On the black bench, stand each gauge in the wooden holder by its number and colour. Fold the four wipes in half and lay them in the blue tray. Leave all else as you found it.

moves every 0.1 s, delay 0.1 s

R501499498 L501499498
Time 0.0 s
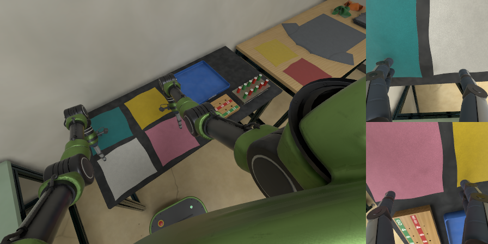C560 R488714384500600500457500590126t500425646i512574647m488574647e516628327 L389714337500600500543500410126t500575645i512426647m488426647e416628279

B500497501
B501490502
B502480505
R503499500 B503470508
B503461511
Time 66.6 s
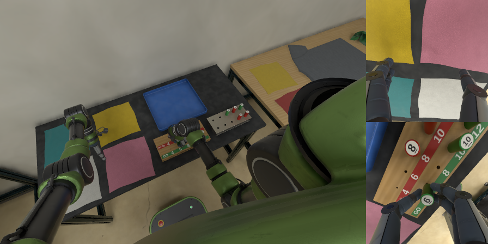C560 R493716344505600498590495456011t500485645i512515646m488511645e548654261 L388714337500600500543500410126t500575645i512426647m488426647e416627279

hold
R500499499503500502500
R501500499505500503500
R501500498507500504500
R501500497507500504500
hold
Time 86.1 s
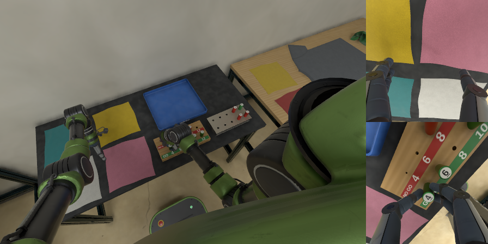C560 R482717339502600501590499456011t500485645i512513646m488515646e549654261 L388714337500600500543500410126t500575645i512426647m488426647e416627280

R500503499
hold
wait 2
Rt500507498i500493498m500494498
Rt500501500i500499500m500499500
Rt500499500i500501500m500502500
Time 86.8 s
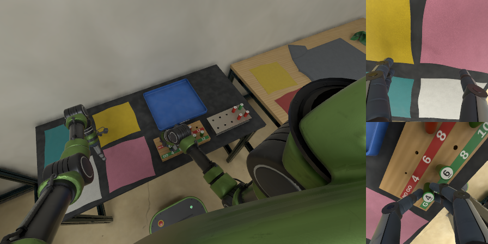C560 R482718339502600501590499456012t500485645i512513646m488515646e549654262 L388714337500600500543500410126t500575645i512426647m488426647e416627280

Rt500497500i500503500m500503500
Rt500496500i500504500m500504500
Rt500492500i500510500m500508500
Rt500491500i500510500m500509501
Rm500505501
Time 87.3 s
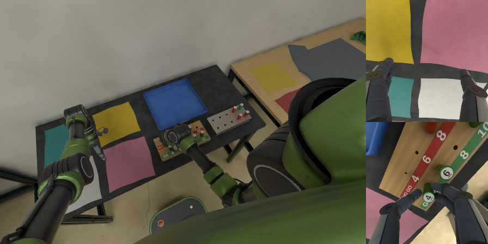C560 R482718339502600501590499456022t500480645i512519647m488520646e549654262 L388714337500600500543500410126t500575645i512426647m488426647e416627280

Rm500502500
hold
hold
Rm500501500
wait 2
R501495499
R501490499
R501482499
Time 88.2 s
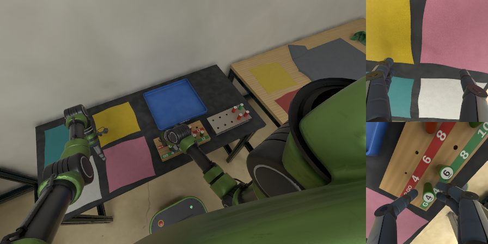C560 R482718339502600501590499456036t500473645i512526647m488526646e549654261 L388714337500600500543500410126t500575645i512426647m488426647e416627280

R501477499
R501473500
R503473501
R513476505
R526480511
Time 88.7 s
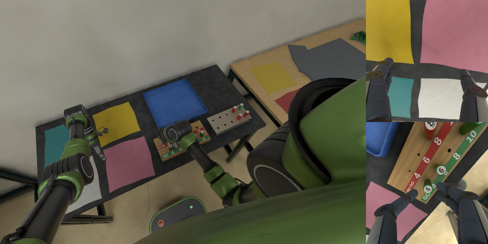C560 R482709339502600501590499456036t500473645i512526647m488526646e549654261 L388714337500600500543500410126t500575645i512426647m488426647e416627280

R540488517
R550494523
R555498525
R556499526
R556500526500499500500
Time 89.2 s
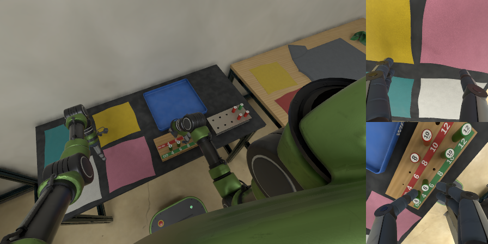C560 R498704347501600501590499456036t500473645i512526647m488526646e548654259 L388714337500600500543500410126t500575645i512426647m488426647e416627280

R556500526
R557500526
R557500526
R557499526
R557499526499501500500
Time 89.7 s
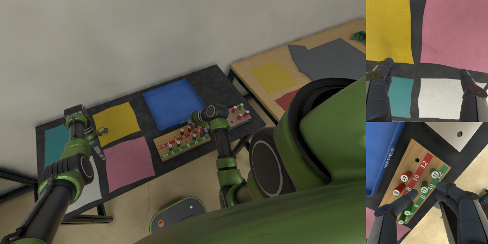C560 R522704358501600501590500457036t500473645i512526647m488526646e545655264 L388714337500600500543500410126t500575645i512426647m488426647e416627280

R557499526
R556500526
R556500526
R556499526
R557499526
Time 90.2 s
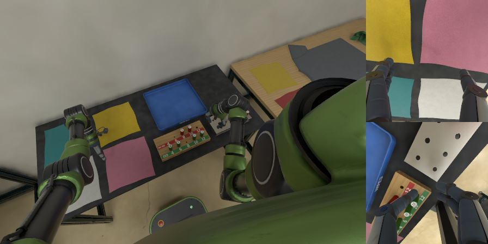C560 R546704370500600500590500456036t500473645i512526647m488526646e546654277 L388714337500600500543500410126t500575645i512426647m488426647e416627279

R556499525
R556499525500500500500
R556499525
R556500526
R553503524
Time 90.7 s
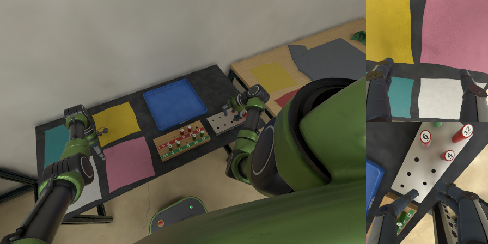C560 R570704381499600500590501456036t500473645i512526647m488526646e554651293 L388714337500600500543500410126t500575645i512426647m488426647e416627279

R540509518
R524515510
R510519503
R502520500
R500519498
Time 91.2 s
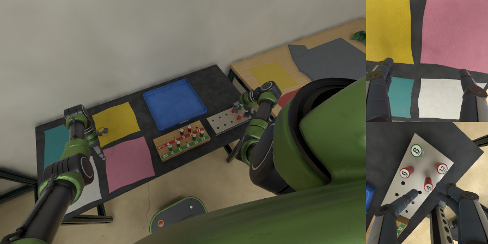C560 R586709388499600500590500456036t500473645i512526647m488526646e563645304 L388714337500600500543500410126t500575645i512426647m488426647e415627279

R499517498
R500513499
R500509499
R499505499
hold
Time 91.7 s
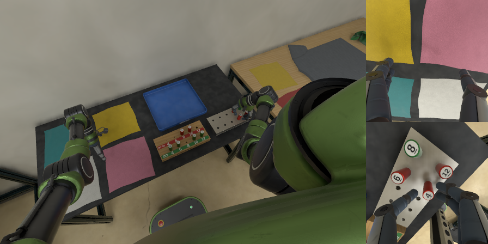C560 R586716389500600500590500456036t500473645i512526647m488526646e563645305 L388714337500600500543500410126t500575645i512426647m488426647e416627279

hold
hold
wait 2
R500499499
Rt500505500i500494500m500495500
hold
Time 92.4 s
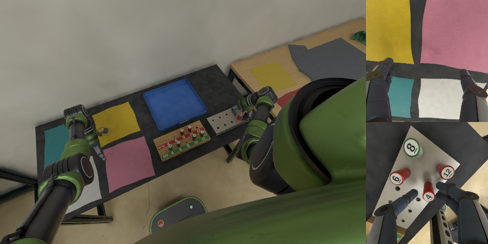C560 R586717388500600500590500456036t500473645i512526647m488526646e563645305 L388714337500600500543500410126t500575645i512426647m488426647e416627279

Rt500505500i500494500
Rt500505500i500494500m500495500
Rt500505500i500494500m500495500
Rt500505500i500494500
Rt500505500i500494499m500495500
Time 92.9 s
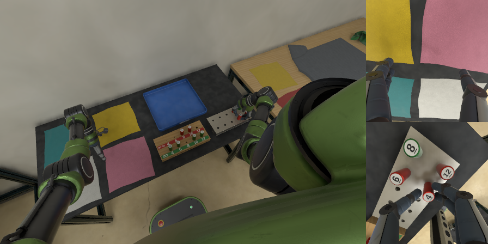C560 R586717389500600500590500456019t500481645i512517647m488518646e563645305 L388714337500600500543500410126t500575645i512426647m488426647e416627279

Rt500505500i500494499m500495500
Rt500499500i500499499
Rt500504498i500496499m500498499
Rt500510495i500492497m500494497
Rt500516494i500489496m500491496
Rt500512496i500491497m500493497
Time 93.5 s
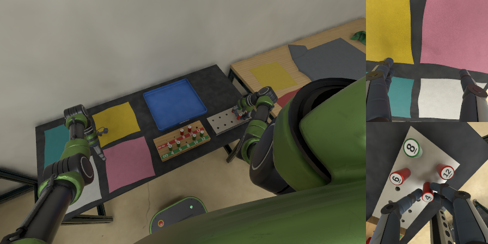C560 R586717389500600500590500456014t500484645i512514647m488515646e563645305 L388714337500600500543500410126t500575645i512426647m488426647e416627279

Rt500510496
Ri500490496m500492497
hold
hold
hold
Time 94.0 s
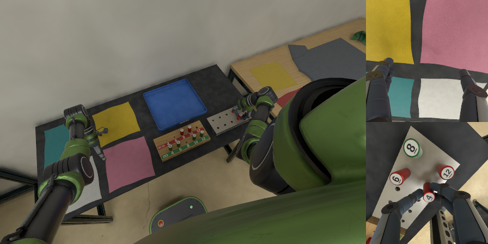C560 R586717388500600500590500456012t500485645i512514647m488515646e563645305 L388714337500600500543500410126t500575645i512426647m488426647e416627279

hold
R499498498
Rt500511496m500491497
Ri500489496
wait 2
R500497499t500512495i500488495m500490496
R500495499
R500492499
R500489498
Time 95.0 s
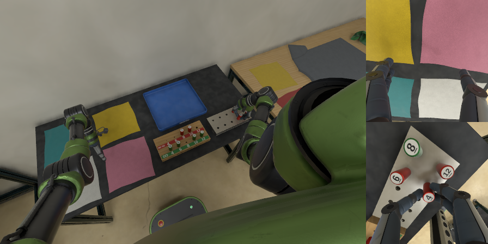C560 R586717388500600500590500456012t500485645i512514647m488515646e563645305 L388714337500600500543500410126t500575645i512426647m488426647e416627279

R500485498
R500480498
R500474499
R500471499
R500468498
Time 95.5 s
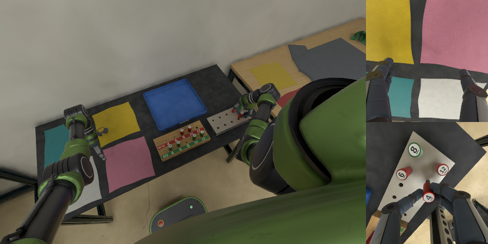C560 R586710388500600500590500456012t500485645i512514646m488515646e563645304 L388714337500600500543500410126t500575645i512426647m488426647e416627279

R497469498
R487473494
R474479490
R460487486
R451493483
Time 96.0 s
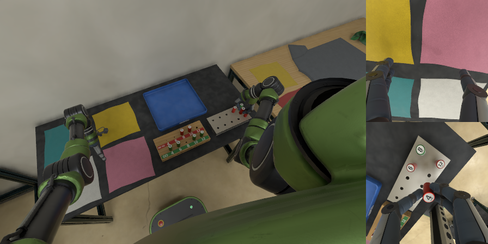C560 R583698387500600500590500456012t500485645i512514646m488515646e561647301 L388714337500600500543500410126t500575645i512426647m488426647e416627279

R446498482
R445499481
R445499481499499499500
R446499481
R446499481
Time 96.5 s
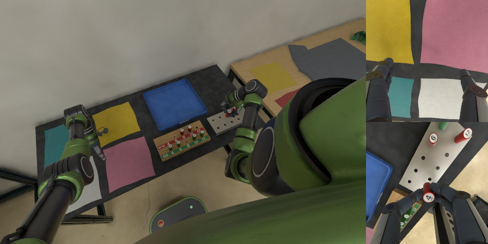C560 R561697380501600500590499456012t500485645i512514646m488515646e551652290 L388714337500600500543500410126t500575645i512426647m488426647e416627279

R446499481500500500500
R446499481
R446499481
R446499481500500500500
R445498482
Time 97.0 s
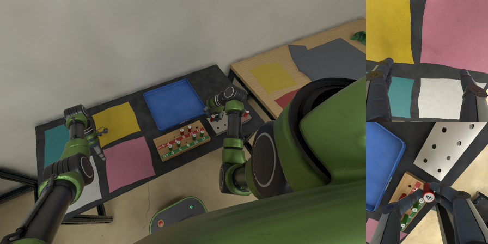C560 R538697373502600499590498457012t500485645i512514646m488515646e545654280 L388714337500600500543500410126t500575645i512426647m488426647e416627279

R446499482
R446499481500500500500t500513495i500487495m500489496
R446499481m500488496
R446499481500500500500
R446499481500500500500
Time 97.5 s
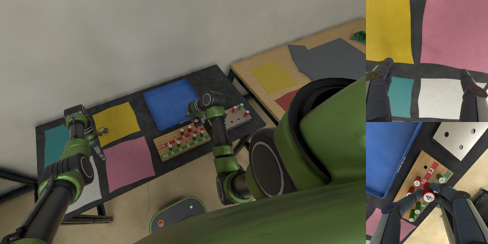C560 R514697365503600499590497457012t500485645i512514646m488515646e543654274 L388714337500600500543500410126t500575645i512426647m488426647e416627279

R446499482
R446499482500500500500
R446499482
R446499481500500500500
R449501482
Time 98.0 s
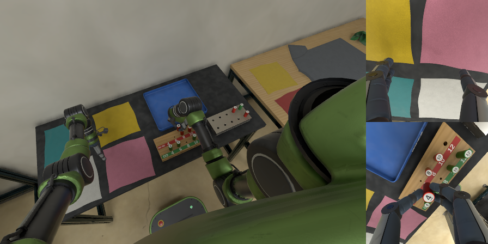C560 R491697358504600499590496457012t500485645i512514646m488514646e541654273 L388714337500600500543500410126t500575645i512426647m488426647e416627279

R461509485
R475518491500500500500
R489526495
R496528498
R500527499
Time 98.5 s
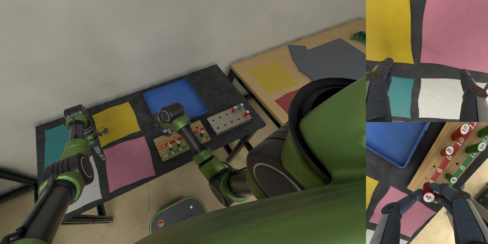C560 R475702353505600499590495457012t500485645i512514646m488514646e539654275 L389714337500600500543500410126t500575645i512426647m488426647e416627279

R501523499
R501518499
R501512499
R500506499
hold
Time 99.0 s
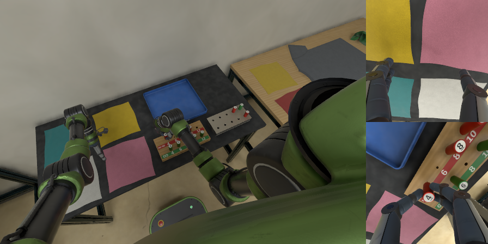C560 R475712352505600499590495457012t500485645i512514646m488514646e539654275 L389714337500600500543500410126t500575645i512426647m488426647e416627279

hold
R501499499
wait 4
R501500500
hold
hold
R501499499
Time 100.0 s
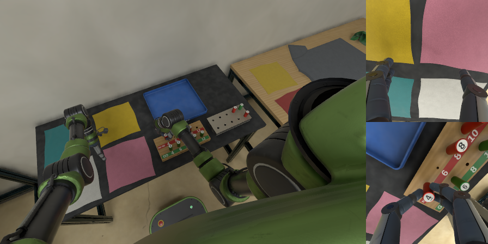C560 R475712353505600499590495457012t500485645i512514646m488514646e539654275 L389714337500600500543500410126t500575645i512426647m488426647e416627279

hold
hold
R501500498
hold
R501501498
R500501498
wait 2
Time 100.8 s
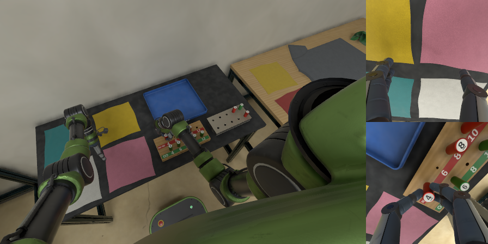C560 R475713352505600499590495457012t500485645i512514646m488514646e539654275 L389714337500600500543500410126t500575645i512426647m488426647e416627279

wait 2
R501500499
Rm500488494
R500501499
hold
Rt500510496i500488495m500490496
Rt500508498i500490496m500492497
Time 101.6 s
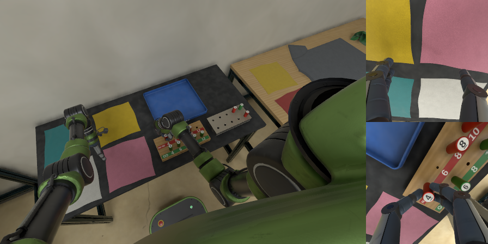C560 R475713352505600499590495457011t500485645i512514646m488514645e539654275 L388714337500600500543500410126t500575645i512426647m488426647e416627279

hold
hold
R501499499501500501500t500510497i500491497
hold
R502500499502500502500
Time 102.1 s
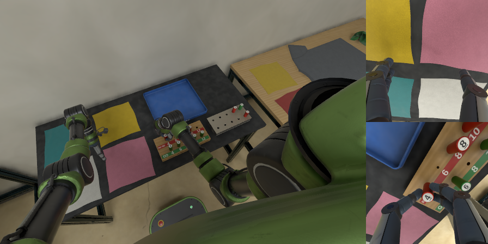C560 R475713352504600499590496457012t500484645i512513646m488514645e539654275 L389714337500600500543500410126t500575645i512426647m488426647e416627279

R502500499502500502500
hold
R501500499t500510496i500490496
hold
hold
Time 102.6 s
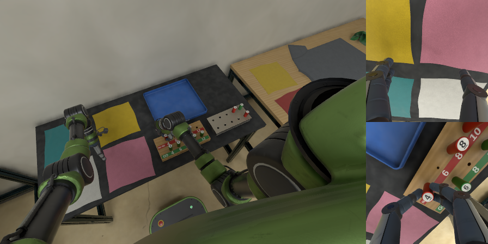C560 R475713352502600501590499457012t500484645i512513646m488514645e540654273 L388714337500600500543500410126t500575645i512426647m488426647e416627280

R500500499501500500500
R500500499502500501500
R501500499503500502500
R501500499503500502500
hold
Rt500512495i500489495m500491497
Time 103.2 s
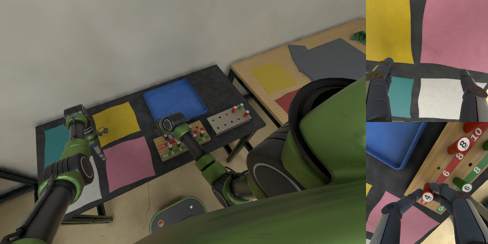C560 R475713352501600504590501457012t500484645i512513646m488514645e541654272 L388714337500600500543500410126t500575645i512426647m488426647e416627280

R500500500t500514495i500488495m500490497
Rt500514494i500487495m500489496
hold
hold
R500498499
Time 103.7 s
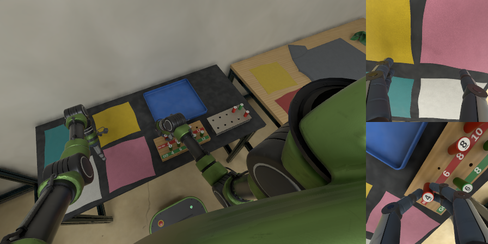C560 R475714352500600504590501457012t500485645i512513646m488514645e541655271 L388714337500600500543500410126t500575645i512426647m488426647e416627280

R501497499
R500497499502500501500
R501498499503500501500
hold
hold
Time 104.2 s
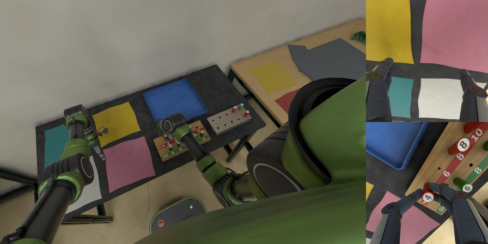C560 R475713352500600506590503457012t500485645i512513646m488514645e542655271 L389714337500600500543500410126t500575645i512426647m488426647e416627279

hold
R500499499499500500500
R500499499498500499500
R500499499497500499500
R500499499497500499500
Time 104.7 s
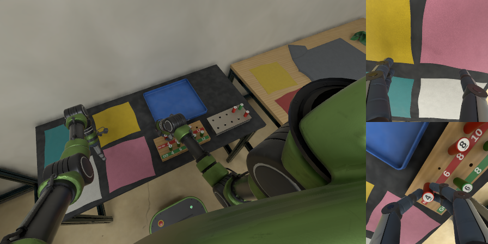C560 R475713352500600506590502457012t500485645i512513646m488514645e542655271 L388714337500600500543500410126t500575645i512426647m488426647e416627279

hold
hold
R501499499
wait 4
R501500499
hold
hold
hold
R501500500
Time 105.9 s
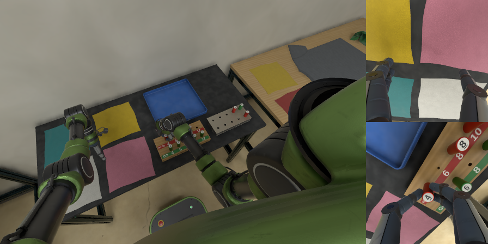C560 R475713352501600503590501457012t500485645i512513646m488514645e541654272 L388714337500600500543500410126t500575645i512426647m488426647e416627279

R501501500
R501502500
R501502499
R501502499
R501502499
hold
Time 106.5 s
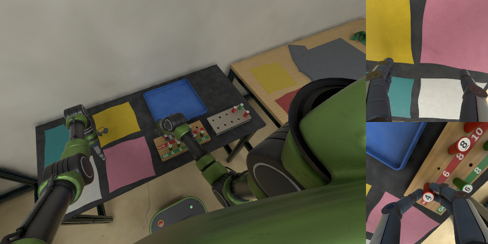C560 R476714352501600503590501457012t500485645i512513646m488514645e541654272 L389714337500600500543500410126t500575645i512426647m488426647e416627279

hold
hold
R500501499
R500503499500500499500
R500505499
R500505499
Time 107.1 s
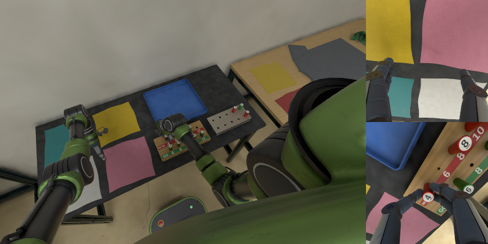C560 R476715352501600503590501457011t500485645i512513646m488514645e541654272 L389714337500600500543500410126t500575645i512426647m488426647e416627279

R500505499
R500505499500500499500
R500505499
R500504499
R500503499
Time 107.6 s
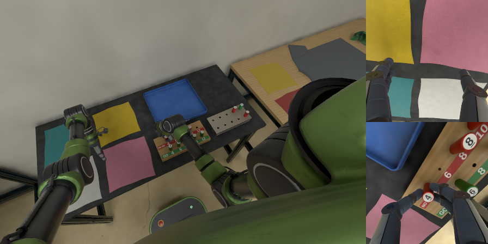C560 R475718352502600503590499457011t500485645i512513646m488514645e541654273 L388714337500600500543500410126t500575645i512426647m488426647e416627279

hold
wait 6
R500501499t500507497i500493497m500495498
Rt500500501i500499500m500499500
Rt500499500i500502500m500501500
Rt500497500i500503500m500503500
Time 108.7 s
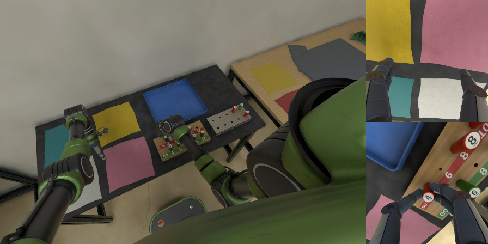C560 R475718352502600503590499457014t500484646i512514647m488515646e540654273 L388714337500600500543500410126t500575645i512426647m488426647e416627280

Rt500497499i500504500m500504500
Rt500492500i500509500m500509500
Rt500491500i500510500m500509501
Rm500506501
Ri500504500
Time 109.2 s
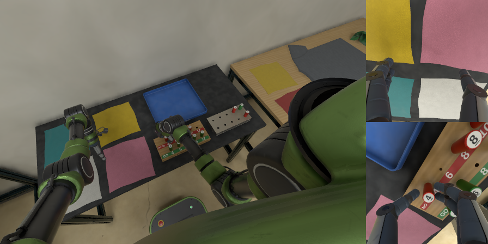C560 R475719352502600503590499457032t500475645i512524647m488524646e541654273 L389714337500600500543500410126t500575645i512426647m488426647e416627279

R501499499i500501500m500501500
hold
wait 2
R501495499
R501489499
R501482499
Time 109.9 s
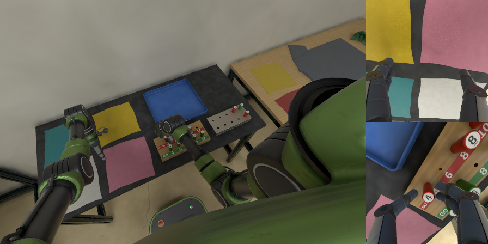C560 R475718352502600503590499457036t500473645i512526647m488526646e541654273 L389714337500600500543500410126t500575645i512426647m488426647e416627279

R501476499
R501473499
R503472501
R513475505
R525480512
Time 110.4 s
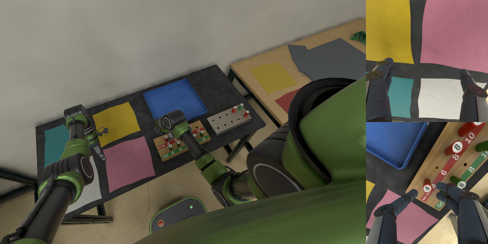C560 R476708352502600503590499457036t500473645i512526647m488526646e541654272 L389714337500600500543500410126t500575645i512426647m488426647e416627279

R540488518
R550494523499500500500
R555498525
R557499526
R557500526500500500500
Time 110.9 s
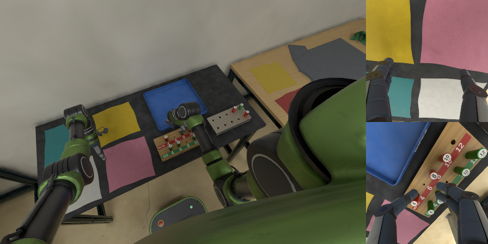C560 R494704361502600502590499456036t500473645i512526647m488526646e542655272 L388714337500600500543500410126t500575645i512426647m488426647e416627279

R557500526500500500500
R557500526
R557500526
R557499526500500500500
R556499526
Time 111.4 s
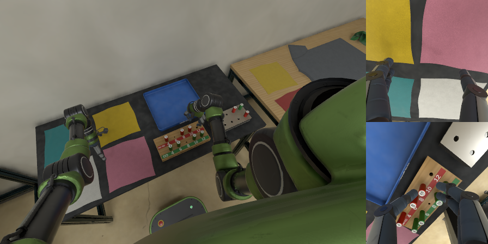C560 R518704373501600502590500457036t500473645i512526647m488526646e543654277 L388714337500600500543500410126t500575645i512426647m488426647e416627279

R556499526499500500500
R556500526
R557499526
R557499526500500500500
R557499525
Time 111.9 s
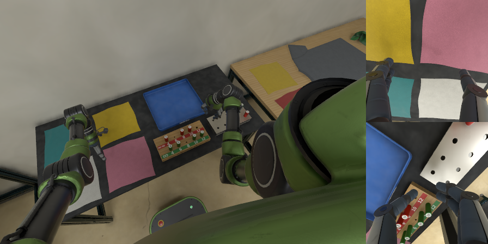C560 R542704384500600501590500457036t500473645i512526647m488526646e546652289 L388714337500600500543500410126t500575645i512426647m488426647e416627279

R556499525500500500500
R556499525
R556499526
R556500526499500500500
R553502524
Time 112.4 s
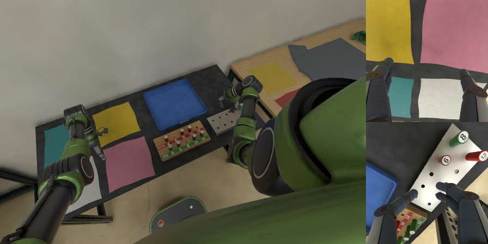C560 R566705396500600500590500457036t500473645i512526647m488526646e555647303 L388714337500600500543500410126t500575645i512426647m488426647e416627279

R540508518
R524515510
R510520503
R503520500
R500518498
